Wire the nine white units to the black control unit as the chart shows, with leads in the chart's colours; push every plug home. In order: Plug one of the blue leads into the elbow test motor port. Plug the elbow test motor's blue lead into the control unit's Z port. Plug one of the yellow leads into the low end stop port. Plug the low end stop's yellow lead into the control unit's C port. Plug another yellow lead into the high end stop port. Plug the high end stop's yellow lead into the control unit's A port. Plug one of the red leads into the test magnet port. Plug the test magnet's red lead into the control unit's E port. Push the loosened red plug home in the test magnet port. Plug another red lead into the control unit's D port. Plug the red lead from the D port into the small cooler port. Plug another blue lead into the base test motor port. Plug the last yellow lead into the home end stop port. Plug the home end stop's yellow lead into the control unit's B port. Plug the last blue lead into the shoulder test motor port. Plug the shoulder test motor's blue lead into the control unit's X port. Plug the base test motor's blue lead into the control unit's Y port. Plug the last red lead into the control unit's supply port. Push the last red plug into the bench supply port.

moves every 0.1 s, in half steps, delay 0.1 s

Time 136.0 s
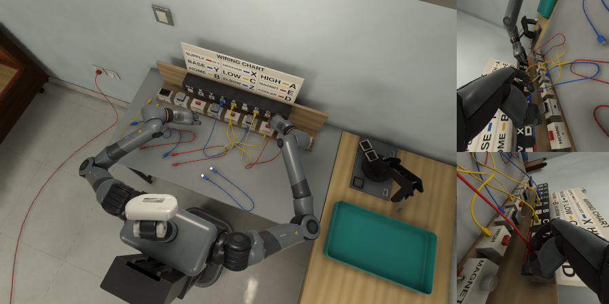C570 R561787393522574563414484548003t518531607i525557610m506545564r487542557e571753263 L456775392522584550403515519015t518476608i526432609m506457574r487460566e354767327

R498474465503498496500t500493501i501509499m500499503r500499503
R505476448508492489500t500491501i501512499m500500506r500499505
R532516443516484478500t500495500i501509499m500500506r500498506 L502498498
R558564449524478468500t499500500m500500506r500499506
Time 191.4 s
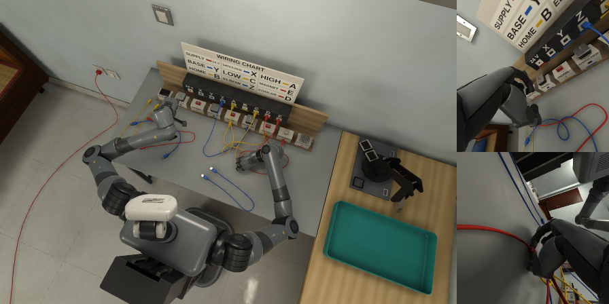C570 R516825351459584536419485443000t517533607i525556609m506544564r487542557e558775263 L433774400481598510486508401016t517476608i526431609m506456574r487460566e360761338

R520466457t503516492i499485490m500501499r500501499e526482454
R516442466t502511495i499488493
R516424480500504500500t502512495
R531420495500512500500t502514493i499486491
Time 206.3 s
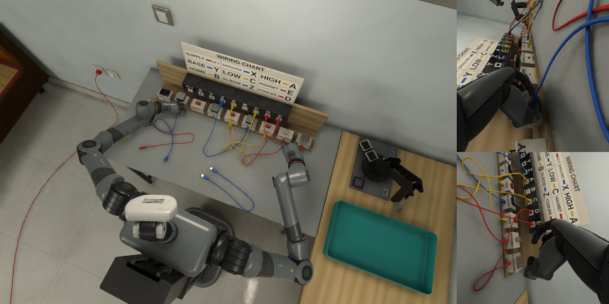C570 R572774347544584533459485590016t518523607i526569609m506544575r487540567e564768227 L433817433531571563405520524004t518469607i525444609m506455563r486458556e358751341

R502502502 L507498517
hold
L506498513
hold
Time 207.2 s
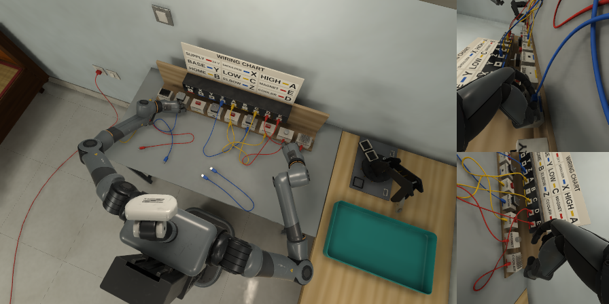C570 R573775347544584533460485590016t518523607i526569609m506544575r487540567e564768227 L433817434531571563405520524005t518471608i525443609m506455563r486458556e357751341

R500500500 L497492491t500501500i500499500
L493482483t500501500i500499500
L480466472498500500500t500507499i501490499m500501503r500501503
R498500500 L463456467496502501500t500510501i501488500m500500506r500501505
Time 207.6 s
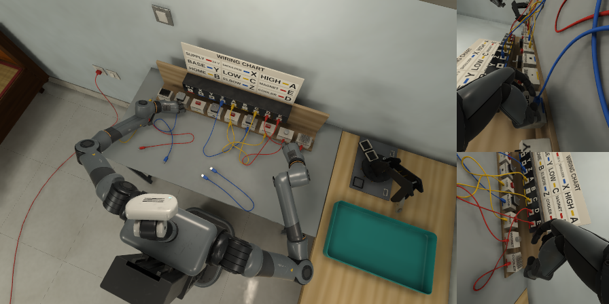C570 R573775347544584533460485590016t518523607i526569609m506544575r487540567e564768227 L431813431531571563405521524010t518473608i525440609m506455564r487458557e353748339

L439466489493504505500t500505500i501491500m500500506r500500506
L420484518488506508500t499499500m500500506r500501506
R502500500 L408498541484508509500m500501505r500501505
L400504550484510511500t500498500m500501504r500501504
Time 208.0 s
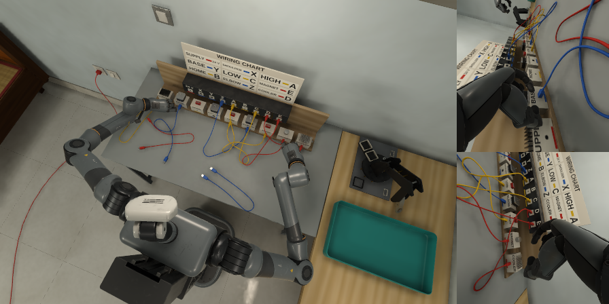C570 R573775347544584533460485590016t518523607i526569609m506544575r487540567e564768227 L415808432530577556405518526018t517477608i526431609m506456572r487459564e351740339

R500500500 L409510545486510512500
L427518536488506508500
L455534523493504507500m500500501
L480544511
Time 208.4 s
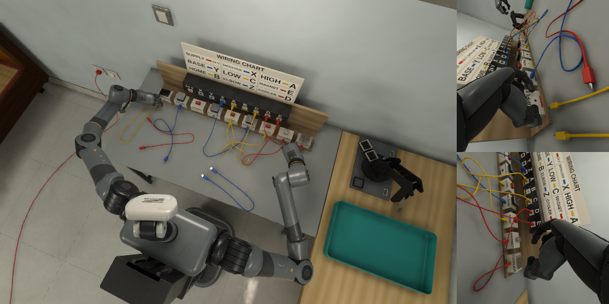C570 R572775347544584533459485590016t518523607i526569609m506544575r487540567e564768227 L399813439528583548406514530017t517477608i526431609m506456574r487460567e360745346

L495532503
hold
hold
hold
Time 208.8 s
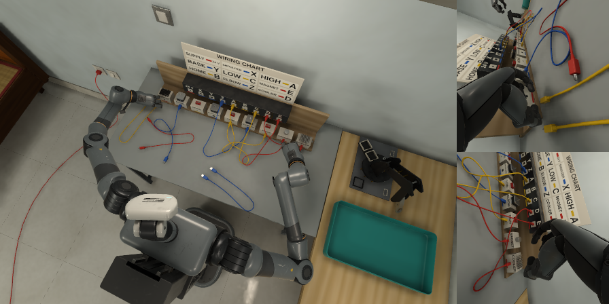C570 R573775347544584533459485590016t518523607i526569609m506544575r487540567e564768227 L398817440527584548406514530016t517476608i526431609m506456575r487460567e363748347

L498508500
L498516500498498500500
L500528498
L500534498498496498500t500497500i500503500
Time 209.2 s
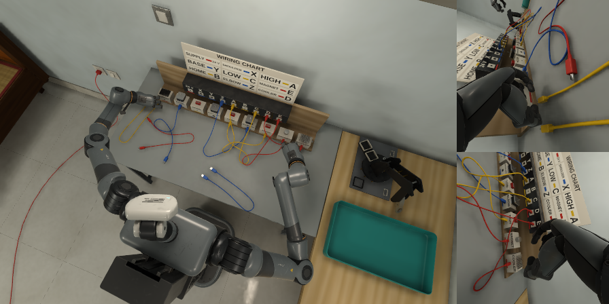C570 R573775347544584533459485590016t518523607i526569609m506544575r487540567e564768227 L398820440527584547405514529017t517476608i526431609m506456575r487460567e364750347

L498530498t500495500i500505500
L498520498i500505500
L500508500i500505500
Li499505500
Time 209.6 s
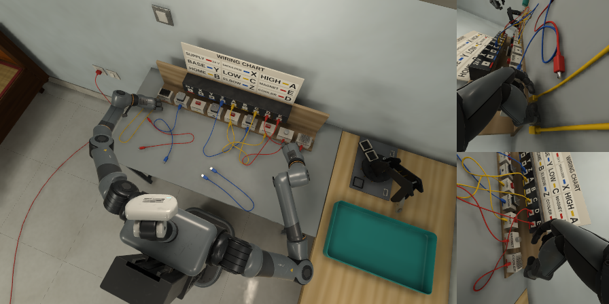C570 R573775347544584533459485590016t518523607i526569609m506544575r487540567e564768227 L398824440527584547405515527009t517472608i525437609m506456575r487460567e366753347

Lt500498500i499505500
Lt500497500i499505500
Lt500497500i499505500
Lt500497500i499505500
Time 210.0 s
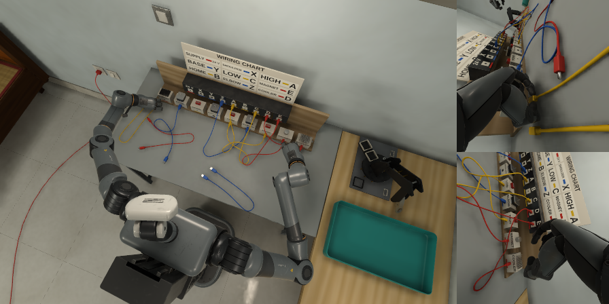C570 R573775347544584533459485590016t518523607i526569609m506544575r487540567e564768227 L398824439527584547405515528004t517469608i525443609m506456575r487460567e366753347

Lt501499500i500503500
Lt501495497i499505496m500500499r500500499
L498500502t502488494i499511493m500500497r500500497
L498488502t502486493i499513491
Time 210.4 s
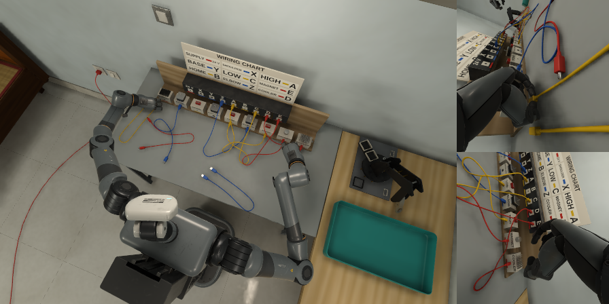C570 R573775347544584533459485590016t518523607i526569609m506544575r487540567e564768227 L398825440527584547405515528001t517468607i525444609m506456574r487460565e366753347

L500472500t501491496i499509494m500500497r500500497
L505446497500498500500t501495498i500506496m500500497r500500497
L514428490m500500497r500500497
L536428478500494500500m500500497r500500497
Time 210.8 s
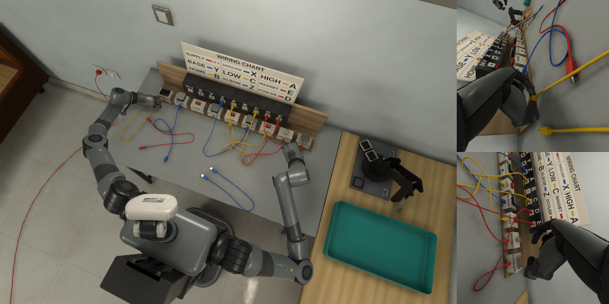C570 R573775347544584533459485590016t518523607i526569609m506544575r487540567e564768227 L399814439526584548405515526001t517468607i525444609m506456570r487460561e359745345

L563442462500492500500t501492498i499508496m500500497r500500497
L584456450500488498500
L597468442500486498500m500500497r500499498
L604472439500486500500m500500497e481458482
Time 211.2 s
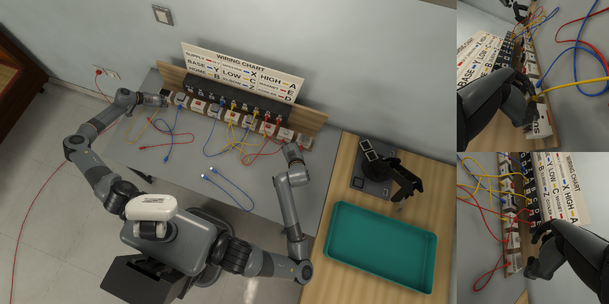C570 R573775347544584533459485590016t518523607i526569609m506544575r487540567e564768227 L416804429522584550403514518001t517467607i525444609m506456566r487459558e350734338

L604474439500486500500t501493497r500499499e491462492
L604476439500486500500t501492496i499509494m500499498r500499499
L602482439502486500500t501493497i499509495r500499499
L592502447502488500500t501491496i499510494r500499499
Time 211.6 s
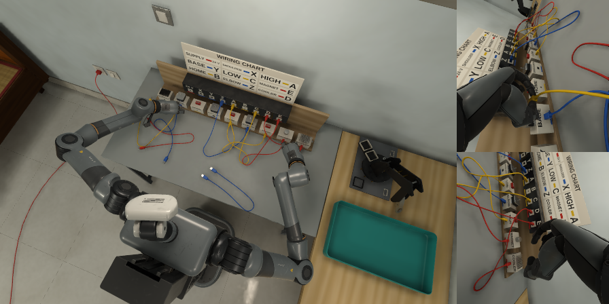C570 R573775347544584533460485590016t518523607i526569609m506544575r487540567e564768227 L438800417515584553401514507001t517467607i525444609m506455563r487458557e350727339

L578528459500490500500t501492497i499509495
L558554484500494498500t502493497
L537570509500496498500t502491496i499510494
L522562526t502492496i499509494
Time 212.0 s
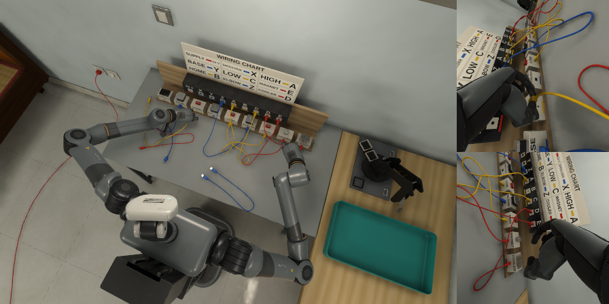C570 R573775347544584533460485590016t518523607i526569609m506544575r487540567e564768227 L451810413513583554401514501001t517468607i525445609m506455563r486457556e356734344

L514542535500500500500t502490496i499511493
L511522528t502488495i499512492
L507512517t503486494i499514491
Lt502487494i499513491
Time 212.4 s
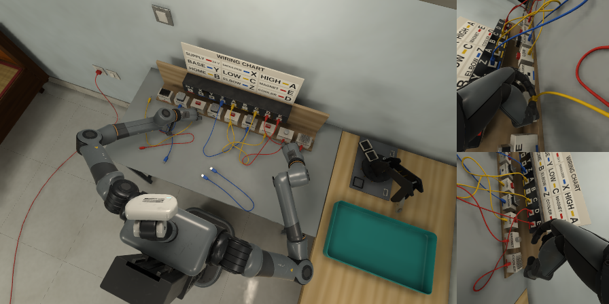C570 R573775347544584533459485590016t518523607i526569609m506544575r487540567e564768227 L453816419513584553401514501001t517467607i525445609m506455563r486457556e361741347

L500500502t502492497i500509495
Lt502493497
hold
hold
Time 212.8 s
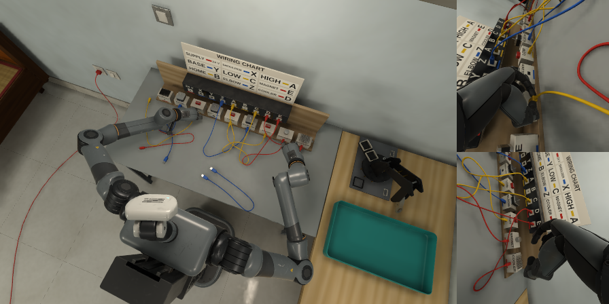C570 R573775347544584533459485590016t518523607i526569609m506544575r487540567e564768227 L453816419513583554401514501001t517468608i525445609m506455563r486457556e361741347

L500502500500504500500
L500504502500508500500
L500506502500512500500
L500506502500512500500
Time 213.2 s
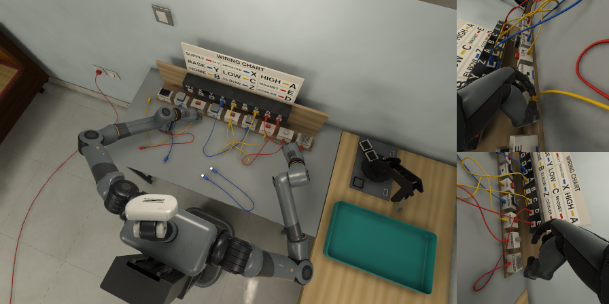C570 R573775347544584533459485590016t518523607i526569609m506544575r487540567e564768227 L454817419515583553401514507001t517468608i525445609m506455563r486457556e361743347

L501502506500508500500
L503500507
L505500509
L506500511
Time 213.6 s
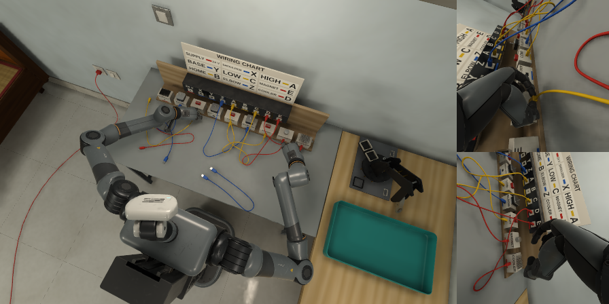C570 R573775347544584533459485590016t518523607i526569609m506544575r487540567e564768227 L454818421517583552402514510001t517468608i525445609m506455563r486457556e362744348

L504500513504500499500
L503500509509500497500
L501500504513500494500t501492497i499509494
L501498504517500493500
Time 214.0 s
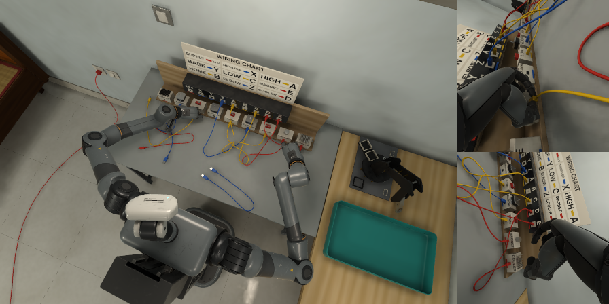C570 R573775347544584533459485590016t518523607i526569609m506544575r487540567e564768227 L455817422519580557402516511001t517468607i525445609m506455563r486457556e362748346

L499500504515500495500t501490496i499511493
L499498504511500496500t502488495i499512492
Lt503486494i499514490
Lt503485493i499515489
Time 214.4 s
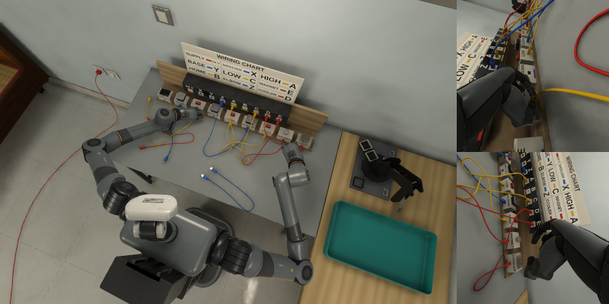C570 R573775347544584533459485590016t518523607i526569609m506544575r487540567e564768227 L455817423522575563402517513001t516468607i525445609m506455563r486457556e360754343

Lt503487494i499514490
L498500502t503485493i499515489
Lt503483492i499516488
Lt504483491
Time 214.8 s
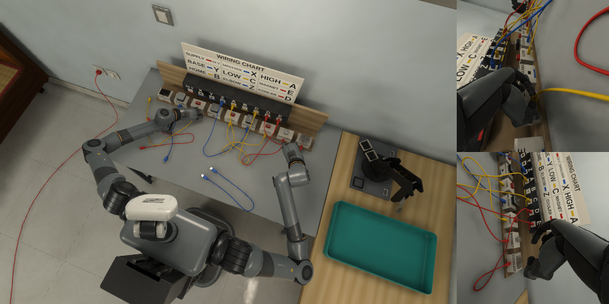C570 R573775347544584533459485590016t518523607i526569609m506544575r487540567e564768227 L455817423522575563402517513001t516468607i525445609m506455563r486457556e360754342

L501500504
L503500509
L504498515500498500500
L503498519
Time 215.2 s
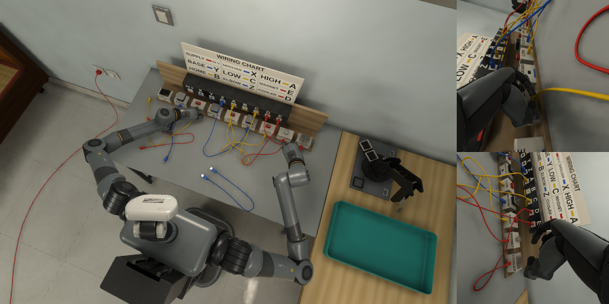C570 R573774347544584533459485590016t518523607i526569609m506544575r487540567e564768227 L455817424522575563402518513001t517468607i525445609m506455563r486457556e361754343

L502498521
L502498521
hold
hold
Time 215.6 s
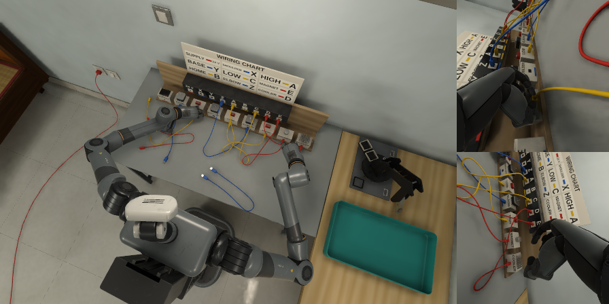C570 R573774347544584533459485590016t518523607i526569609m506544575r487540567e564768227 L456817425522575563402518513001t517468607i525445609m506455563r486457556e362754344

L497498508t502487494i499512492
L495498503t501495499i500504498
Lt500501500i500499500
L496496501i500500499
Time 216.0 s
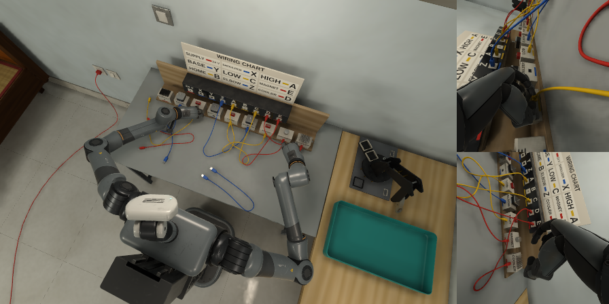C570 R573775347544584533459485590016t518523607i526569609m506544575r487540567e564768227 L456817425521575563402518512002t517468607i525444609m506455563r486457556e362754344

L496486497t500502500i500499500
L495472491t500502500i500499500
L491446480t500505500i500496499m500500501
L482426475t500510500i501488500m500501505r500501505
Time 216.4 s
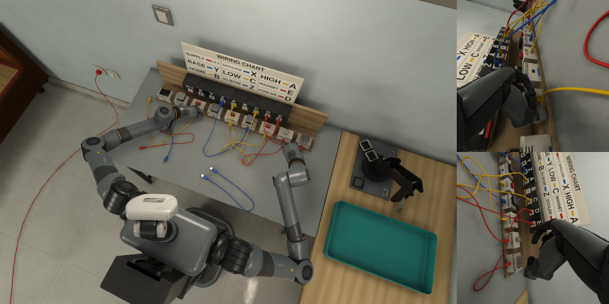C570 R573775347544584533459485590016t518523607i526569609m506544575r487540567e564768227 L455813424521575563402517512005t517470607i525443609m506455563r486457556e360751344

L460424483498500500500t500507500i501489500m500502507r500503506
L437438499496498501500t501503500m500501507r500502507
L413468523494496501500m500500506r500501505
L395496545494496501500m500499504r500500504
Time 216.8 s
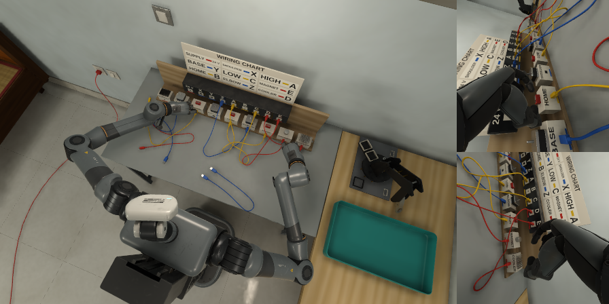C570 R573775347544584533459485590016t518523607i526569609m506544575r487540567e564768227 L442798423520576562402517510017t517477607i526431609m506457572r487460564e350736339

L387516555493494503500
L386522559493494503500m500500502
L388526558491494503500m500500501
L388526558491494503500
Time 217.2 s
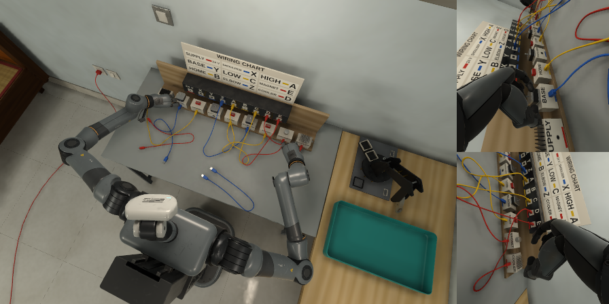C570 R573775347544584533459485590016t518523607i526569609m506544575r487540567e564768227 L417802434516580558401516505017t518477607i526431609m506456575r487460566e349737337

L388526558493494503500
L388526558493494503500
L402526552495494503500
L419532543496496501500
